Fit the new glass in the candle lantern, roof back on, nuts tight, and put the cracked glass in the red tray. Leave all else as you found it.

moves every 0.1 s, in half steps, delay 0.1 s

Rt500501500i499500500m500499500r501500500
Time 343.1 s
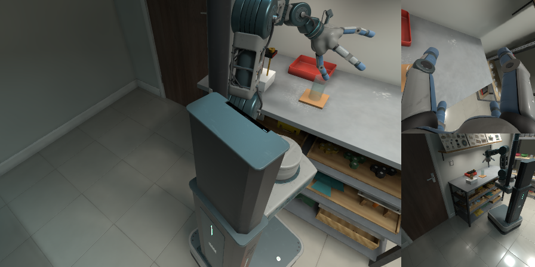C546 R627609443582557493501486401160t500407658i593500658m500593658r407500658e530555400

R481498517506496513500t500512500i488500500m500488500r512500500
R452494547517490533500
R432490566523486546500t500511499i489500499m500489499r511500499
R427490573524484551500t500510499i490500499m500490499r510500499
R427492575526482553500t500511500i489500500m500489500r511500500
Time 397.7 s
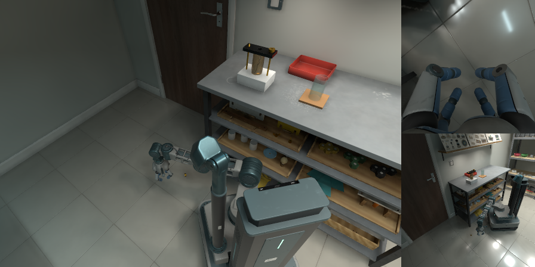C546 R422821460500600500410500544050t500465658i534500658m500534658r466500657e490760439

R549564569500534500500
R556570576500538500500
R554570574500538500500
R550568567502540500500e527474531
R548570565502540500500
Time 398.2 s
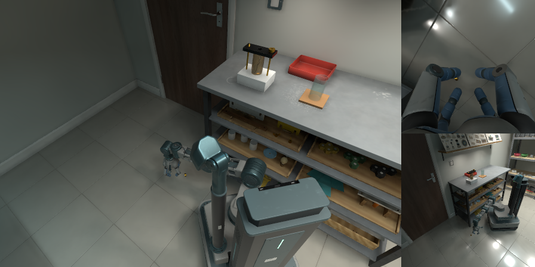C546 R435838478500600499429501570050t500465658i534500658m500534658r466500657e499768445

R545566560502538500500
R543572558500538500500
R540570553500540502500
R542570554502540502500
R539568555502538500500e505520531
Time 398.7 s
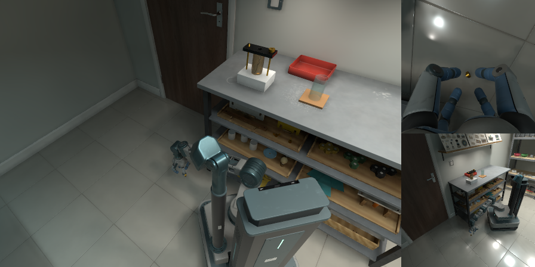C546 R447856494500600499459501591050t500465658i534500658m500534658r466500657e503769454

R538566553502536500500
R525544533500524500500
R510516514502510500500
R500500502
hold
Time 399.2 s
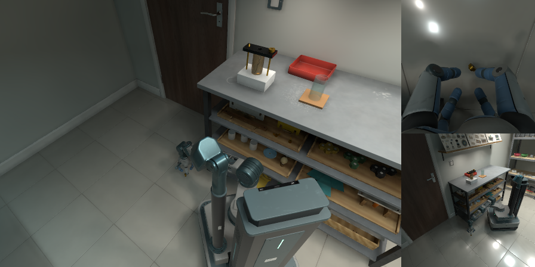C546 R453868503500600500479500598050t500465658i534500658m500534658r466500657e503774460

hold
R499528504
R497554506
R498564502
R498552502
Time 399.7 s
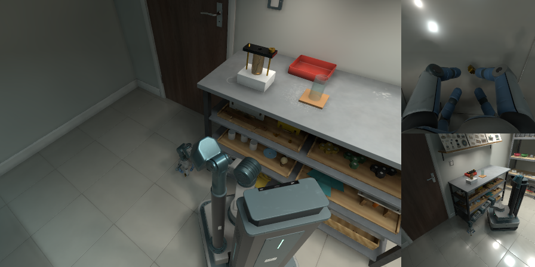C546 R453875503500600500479500598050t500465658i534500658m500534658r466500657e502777460

R500542500e485514504
R500528500e487504504
R502518500e491498503
R504510501e495494503
R506504501e499492504
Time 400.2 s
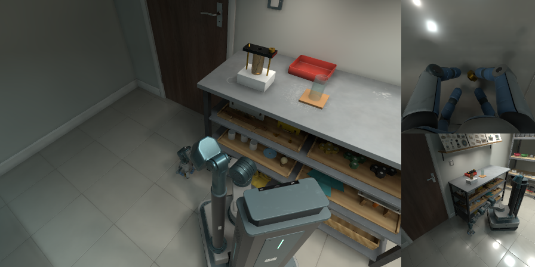C546 R453883503500600500479500598050t500465658i534500658m500534658r466500657e498780461

R510500504e501488506
R512500504
R510500504
R510500502
R508498501
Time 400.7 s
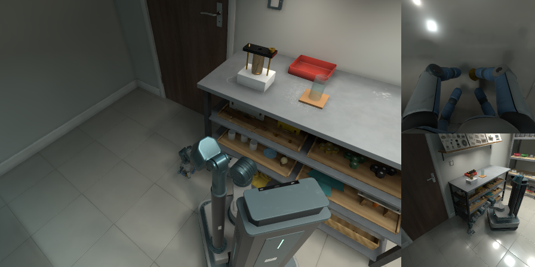C546 R455884504500600500479500598050t500465658i534500658m500534658r466500657e498778462

hold
hold
hold
hold
R498506498t500502500i497500500m500497500r502500500
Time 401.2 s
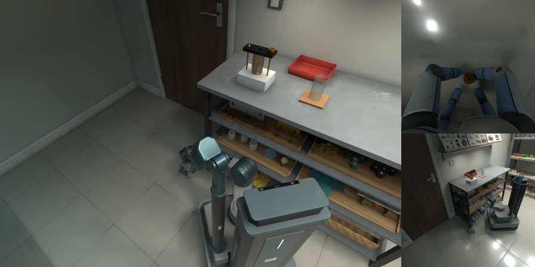C546 R456884504500600500479500598050t500465658i534500658m500534658r466500657e499778463

R494512497t500505500i494500500m500495500r505500500
R494516497t500505500m500495500
R496514499t500501500i499500500m500499500r501500500
R500512500t500505498i492500497m500492497r507500497
R500508500t500501500i499500500m500499500r501500500
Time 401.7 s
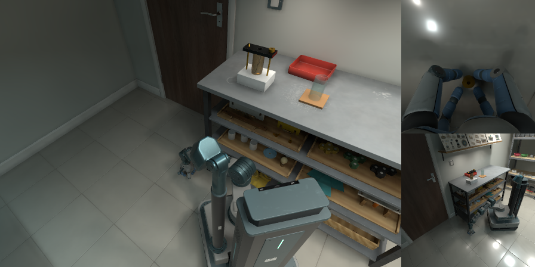C546 R455887504500600500479500598041t500470657i530500658m500530658r469500657e498780462

Rt500505498i492500497m500492497r508500497
Rt500508497i487500495m500487495r513500495
Rt500511496i483500493m500483493r516500493
Rt500497502i506500503m500506503r495500503
Rt500493503i510500503m500510504r492500504
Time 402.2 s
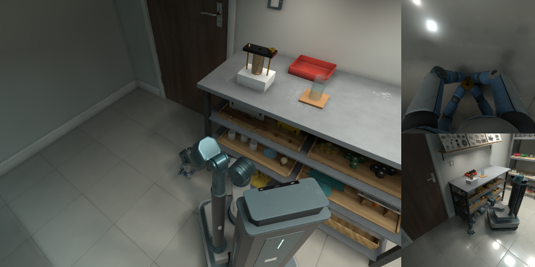C546 R455888504500600500479500598023t500478654i520500654m500520654r479500654e497781462

Rt500499501i498500500m500499500r501500500
Rt500509497i485500494m500485494r514500494
Rt500515493i475500488m500476488r523500488
Rt500512494i480500490m500481490r519500491
Rt500510495m500483491
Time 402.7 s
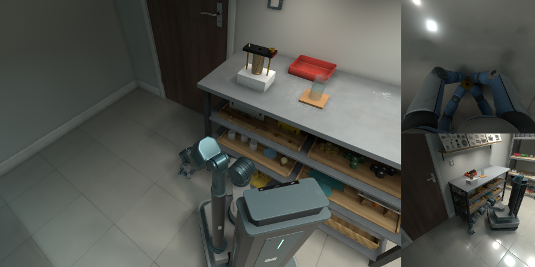C546 R455888504500600500479500598021t500479655i519500655m500519655r479500655e497781462

hold
R500494500t500509496
R500486500
R500476500
R500470500
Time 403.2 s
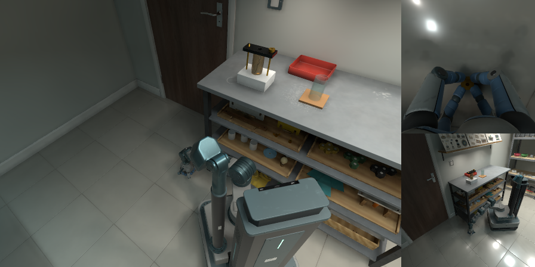C546 R455886504500600501479499598021t500479655i519500655m500519655r479500655e498780462

R500470500
R502484500498500500500
R500496500
hold
hold
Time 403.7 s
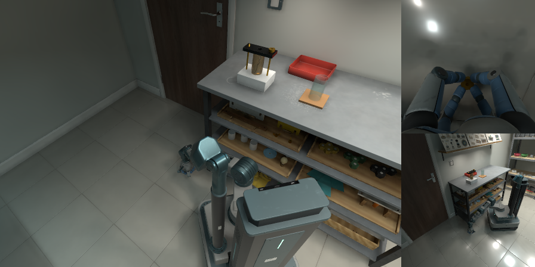C546 R455881504500600500479500598021t500479655i519500655m500519655r479500655e499776463

R500466500500494500500
R500432500500488500500e519456495
R494410497500486500500e520444491
R488410490500486500500e512442488
R475400482500486500500e505440485
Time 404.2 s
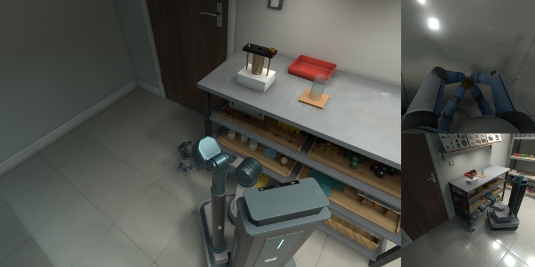C546 R454867503500600500471500596021t500479655i519500655m500519655r479500655e502768462

R466392474498486500500e497440483
R459390467498484500500
R455382468500484500500
R455388466498486498500
R455384468498486498500e481448481
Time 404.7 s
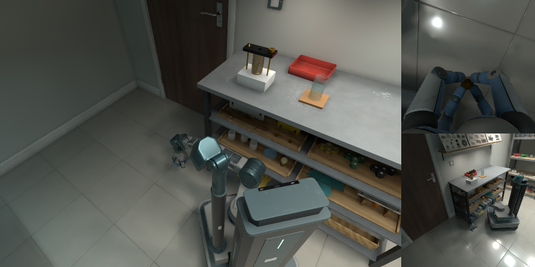C546 R445839496499600501459499591021t500479655i519500655m500519655r479500655e501752456

R455384468498486500500
R457384468498486500500
R457388466500484498500
R457392468500484498500
R462398471500486500500e472464487
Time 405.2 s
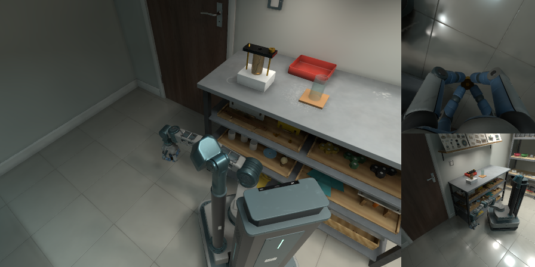C546 R433809487500600500447500584021t500479655i519500655m500519655r479500655e496738451

R467406476498486500500e477464492
R471416479498486500500r518500490e477454492
R475428482500486500500e475448490
R486456487e488466490
hold
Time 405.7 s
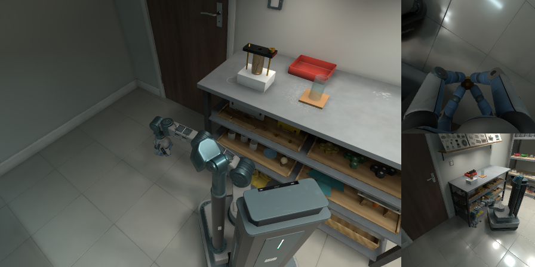C546 R426786481500600500436500577021t500479655i519500655m500519655r479500655e490726448

hold
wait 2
R500498500
R500494500
R500486500e498486500
R500480500e498478500
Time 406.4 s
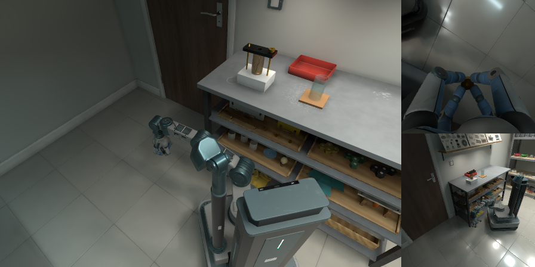C546 R425786481500600500436500577021t500479655i519500655m500519655r479500655e490724448

R500474500e498474500
R500468500e498474500
R500466500e498474500
R500474500e500478502
R500474500e500474502
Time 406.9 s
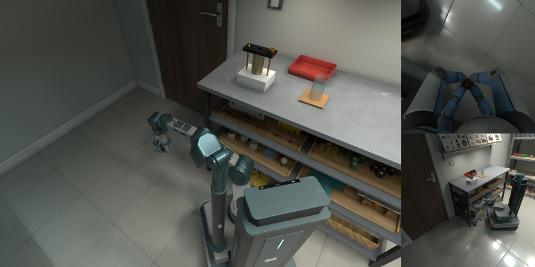C546 R425778481500600500436500577021t500479655i519500655m500519655r479500655e489718447

R500466500e500466500
R500464500e500462500
R500462500e498462500
R500464500e500464500
R500464500e500464500
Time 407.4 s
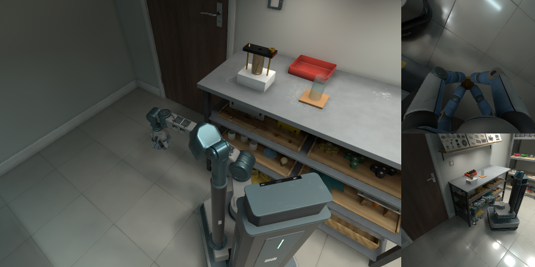C546 R425770481500600500436500577021t500479655i519500655m500519655r479500655e489709448

R500462500t500508496e500462500
R500462500e500462500
R500464500e500464500
R500464500e500464500
R500462500e500464500
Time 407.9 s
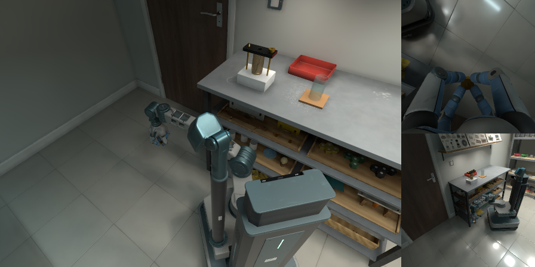C546 R425760481500600500436500577021t500478655i519500655m500519654r479500655e489699448

R500462500e500464500
R500466500e500466500
R500468500e500466500
R502466498e500466500
R502464498e500466500
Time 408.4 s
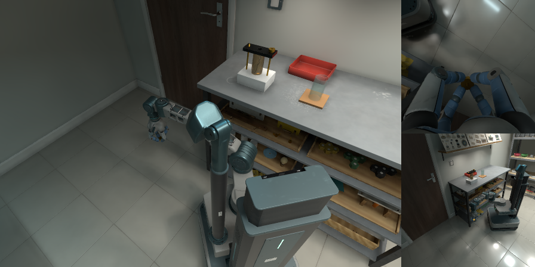C546 R425751481500600500436500577021t500478655i519500655m500519654r479500655e489690448

R500466500e500468500
R500466500e498468502
R500466500e498468500
R500470500e500470500
R500472500e500470500
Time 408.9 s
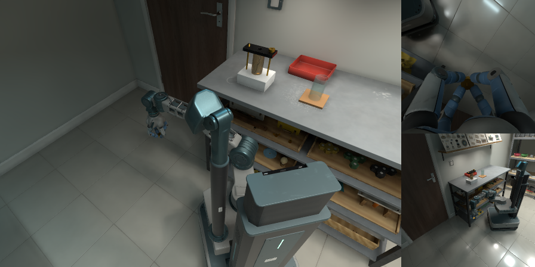C546 R425742481500600500436500577021t500478655i519500655m500519654r479500655e489681448

R500472500e500470500
R500470500e500470500
R500468500e500470500
R500470500e500470500
R500470500e500470500
